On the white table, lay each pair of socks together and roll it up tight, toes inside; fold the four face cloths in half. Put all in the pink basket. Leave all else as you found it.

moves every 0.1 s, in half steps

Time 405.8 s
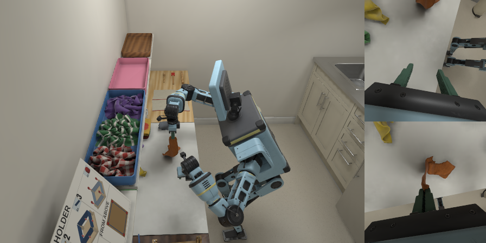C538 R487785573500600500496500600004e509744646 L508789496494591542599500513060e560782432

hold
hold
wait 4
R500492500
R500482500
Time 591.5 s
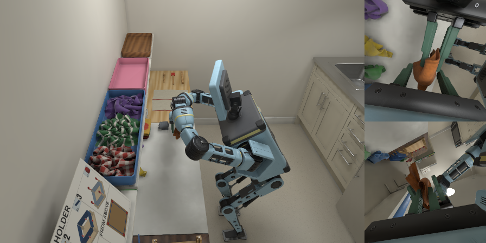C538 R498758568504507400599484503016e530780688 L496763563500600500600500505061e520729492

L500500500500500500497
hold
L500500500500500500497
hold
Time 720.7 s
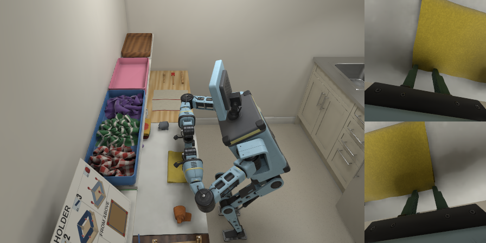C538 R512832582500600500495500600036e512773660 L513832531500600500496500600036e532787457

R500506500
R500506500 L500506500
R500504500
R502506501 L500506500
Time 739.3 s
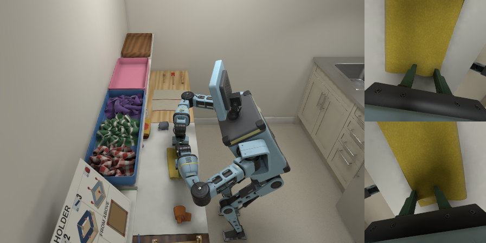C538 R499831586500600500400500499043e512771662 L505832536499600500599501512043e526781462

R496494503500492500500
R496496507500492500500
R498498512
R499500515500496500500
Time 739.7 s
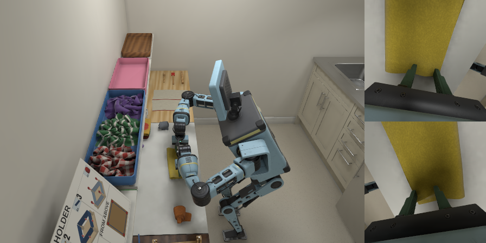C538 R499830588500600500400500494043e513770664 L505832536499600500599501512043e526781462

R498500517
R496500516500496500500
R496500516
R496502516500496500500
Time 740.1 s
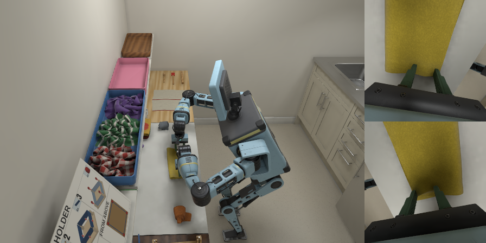C538 R498830591500600500400500492043e514770667 L505832536499600500599501512043e526781462

R498502517
R499500515500496500500
R497500514
R496500512500498500500
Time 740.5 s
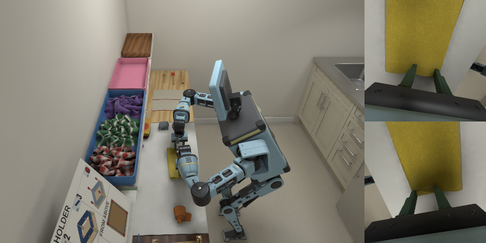C538 R497830594500600500401500489043e516770670 L505832536499600500599501512043e526781462

R498500508
hold
hold
hold
R504496500
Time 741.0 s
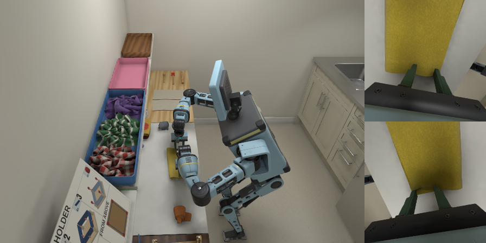C538 R497830595500600500401500489043e516770671 L505832536499600500599501512043e526781462

R507492499
R512486499502498501500
R515482497
R517480498
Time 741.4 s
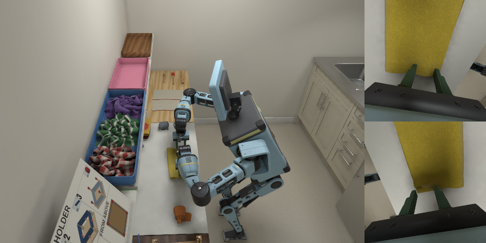C538 R500827595500600500401500488043e516769671 L505832536499600500599501512043e526781462

R514482499
R513486498
R508490498
R505494498
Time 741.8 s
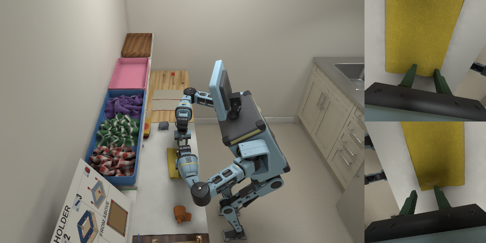C538 R503824594500600500401500488043e516767671 L505832536499600500599501512043e526781462

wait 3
L500502500
L500504500
L500506500
hold
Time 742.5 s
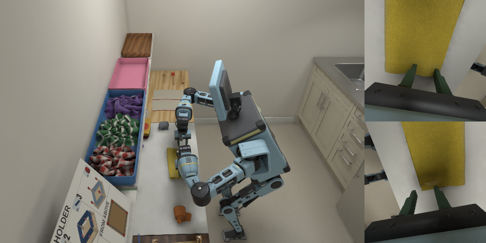C538 R503824594500600500401500488043e516767671 L505832536499600500599501512043e526781462

hold
L500506500
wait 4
R494502499500500504500 L500506500
R488506498499500511500
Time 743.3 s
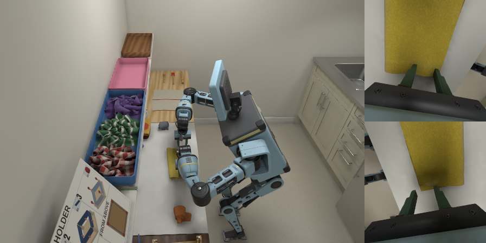C538 R502824594497600500401498488043e516767671 L504832536499600500599501512043e526781462

R482508495498500517500e500494500
R480510496499502520500
R481512497499502518500
R487514495500500513500
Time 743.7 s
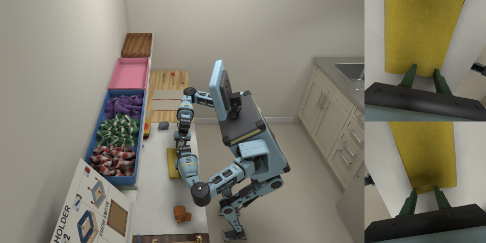C538 R498827593485599499402485489043e516767671 L504832536499600500599501512043e526781462

R490516497
R495518497
R496516498
R499512497
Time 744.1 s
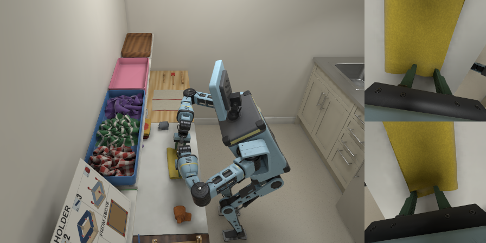C538 R497830593483599499402483488043e516769670 L504832536499600500599501512043e526781462

hold
hold
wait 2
R497504501
R497506501
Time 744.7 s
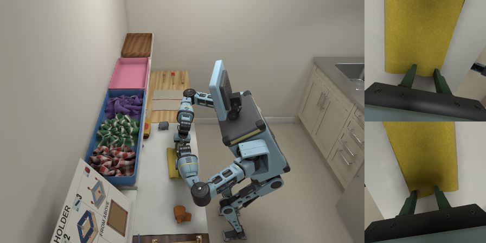C538 R497831593483599499402483488043e516769670 L504832536499600500599501512043e526781462

R500506500
R500504500
R498506499
R497506501
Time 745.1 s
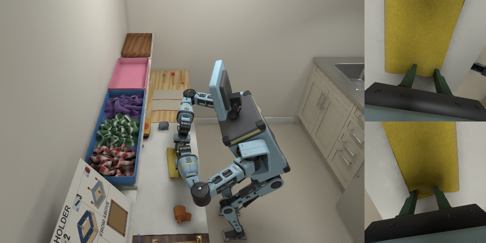C538 R497832592483599499402483488043e516770670 L504832536499600500599501512043e526781462

R497506501
R498506504
R499506506
R498506508
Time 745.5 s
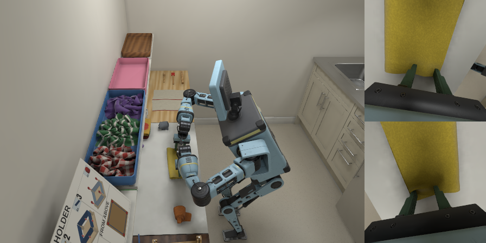C538 R497832593483599499402483488043e516770670 L504832536499600500599501512043e526781462

R499504511
R498506512
R497506514
R498506512
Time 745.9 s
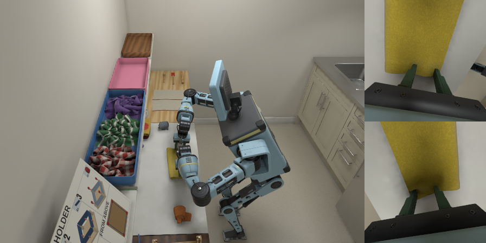C538 R497832595483599498402483488043e517770672 L504832536499600500599501512043e526781462

R498506512
R500506513
R499506515
R497506514502500501500
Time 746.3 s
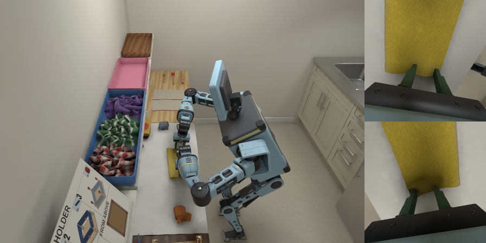C538 R496832597483599498402483488043e518770674 L504832536499600500599501512043e526781462

R498506512
R498506512
R497506514
R497506514
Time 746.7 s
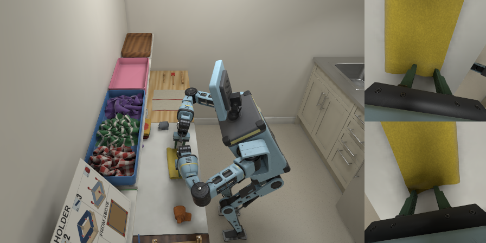C538 R496832599483599499402483488043e519770676 L504832536499600500599501512043e526781462

R498504512
R500504509
hold
hold
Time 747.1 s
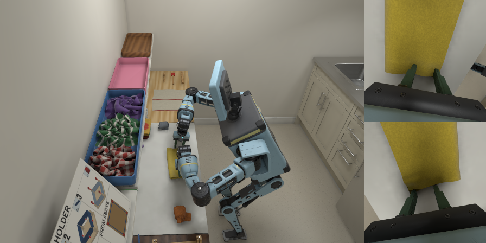C538 R496833600483598499402483489043e520770677 L504832536499600500599501512043e526781462

R500498500500500496500
R502494501501500494500
R503490499501500489500
R504486497500500487500
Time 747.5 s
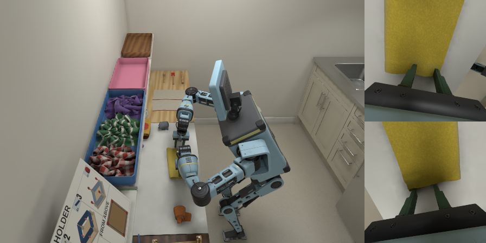C538 R496831600488599499401488489043e520770677 L504832536499600500599501512043e526781462

R502484496501498485500 L500508500
R502484496501500485500
R502486496501500489500 L500506500
R501490498501500494500
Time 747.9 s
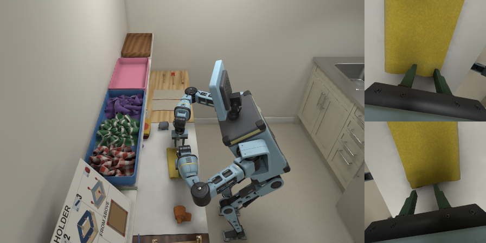C538 R497828600498600500401498488043e518768675 L504832536499600500599501512043e526781462

R500496500500500496500
R500500500
hold
hold
R500502496
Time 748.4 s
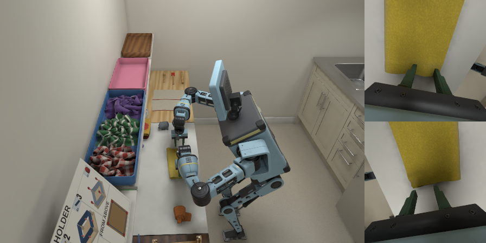C538 R497828600500600500401500488043e518768674 L504832536499600500599501512043e526781462

R498502490
R497502485
R498502483
R498504483
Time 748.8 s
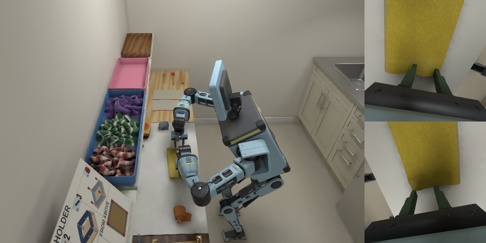C538 R497828597500600500401500488043e517769672 L504832536499600500599501512043e526781462

R498506483
R498510487
R499514493
R500514496
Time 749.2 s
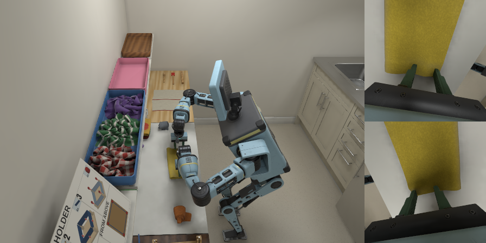C538 R497830594500600500401500488043e515770669 L504832536499600500599501512043e526781462

R499510497
R500506500
hold
hold
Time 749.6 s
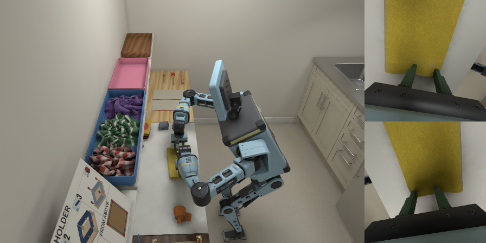C538 R497831594500600500401500488043e515771669 L504832536499600500599501512043e526781462

hold
R498502499
R498504499
R500506500 L500504500
R500506500
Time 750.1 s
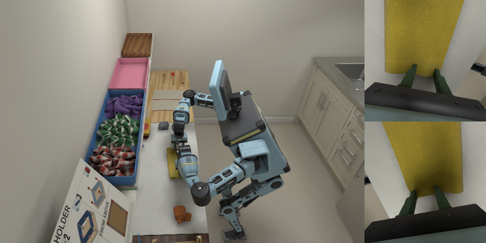C538 R497832594500600500401500488043e515771669 L504832536499600500599501512043e526781462

R500506500
R500506500
R500506500498500499497 L500506500501500498497
R500506500
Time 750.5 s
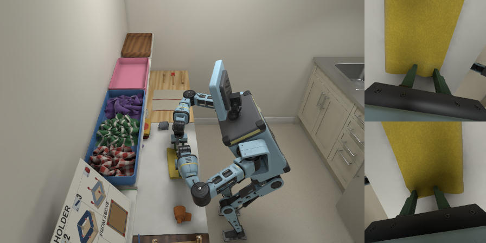C538 R497833594500600500401500488040e516772669 L504832536500600501599500512040e526781462

R500504500500500500497 L501504498498500499497
hold
R500506500501500498497 L500506500500500500497
hold
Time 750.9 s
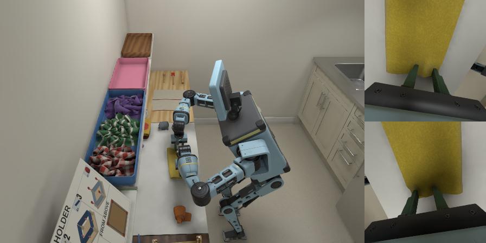C538 R497833594500600500401500488036e516772669 L504832536499600500599501512035e526781462

R500506500500500500497
hold
R500504500500500500497 L500504500499500497497
hold
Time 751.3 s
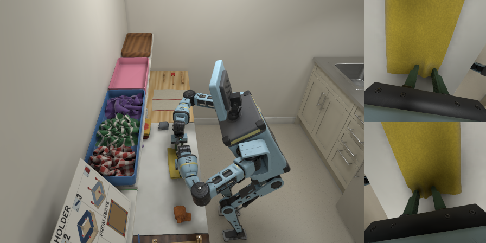C538 R497833594499600500401499488031e516772669 L505832536500600500599500512032e526781462

R500506500501500498497 L500506500500500500497
hold
L501504498
hold
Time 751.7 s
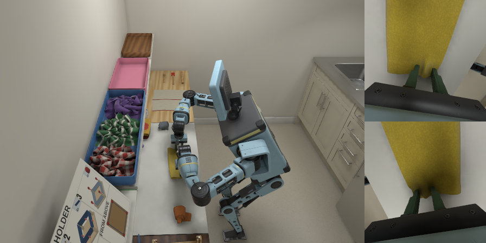C538 R497833594500600500401500488028e515772669 L505832536500600500599500512030e526781462

R501506503500500500497 L500506500500500500497
hold
L500504500501500498497
hold
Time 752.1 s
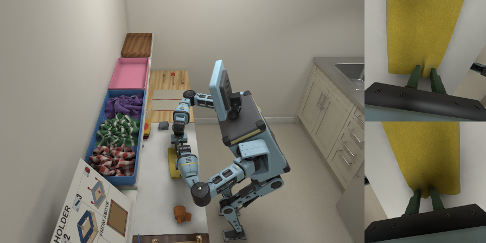C538 R497833594499600500401499488026e516772669 L505832536500600501599500512026e526781462

L499506497498500499500
hold
R500506500501500498497 L500506500500500500497
hold
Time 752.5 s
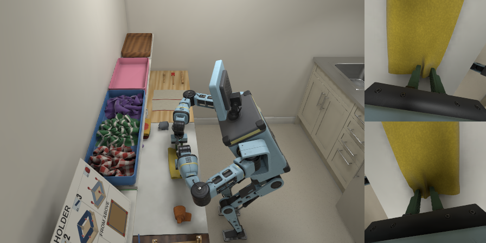C538 R497833594500600500401500488023e516772669 L505832536500600500599500512023e526781462

R499506502500500500497 L498506499500500500497
hold
L501504498
hold
R502506501501500498497 L499506497498500499497
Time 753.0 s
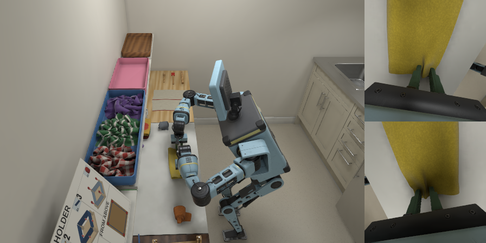C538 R497833594500600499401499488021e516772669 L505832536499600500599500512021e526781462

hold
R499506502501500498497 L498506499500500500497
hold
L501504498
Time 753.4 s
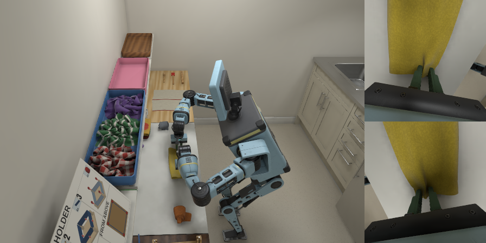C538 R497833594500600500401500488018e516772669 L504832536499600501599500512017e526781462

hold
R502506501502500501497 L498506499498500499497
hold
R499506502500500500497 L501504498500500500497
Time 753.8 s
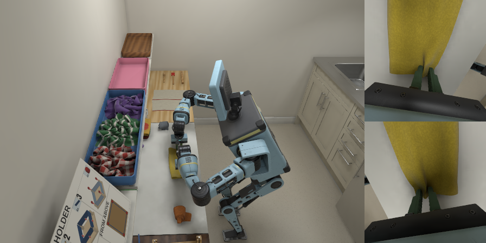C538 R497833594499600500401499488016e516772669 L504832536500600500599500512014e526781462

hold
hold
L498506499
L498506499498500499497
hold
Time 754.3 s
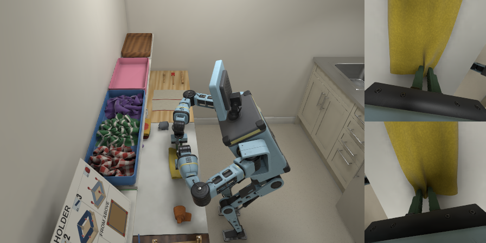C538 R497833594500600499401499488015e516772669 L504832536499600500599500512011e526781462

hold
hold
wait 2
R501506503501500498496 L501504498500500500497
hold
